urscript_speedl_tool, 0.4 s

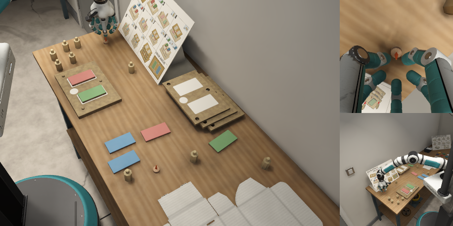R -260 917 1231, 0 100 0, -18 0 98, 35, tips 0 -28 146, 25 -8 146, 14 20 145, -14 20 145, -24 -8 145. Base. Camera 984, 3 77 64, 100 -4 0

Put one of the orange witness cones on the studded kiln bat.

speedl(in_tool([0.002, -0.006, 0.040, -0.01, 0.00, -0.60]), a=5)
rq_move(200)
set_thumb([0.000, 0.002, 0.003])
set_index([-0.003, 0.000, 0.003])
set_middle([-0.001, -0.002, 0.002])
set_ring([-0.001, 0.000, 0.002])
set_little([0.001, 0.000, 0.001])
set_base([0.000, 0.000, 0.000])
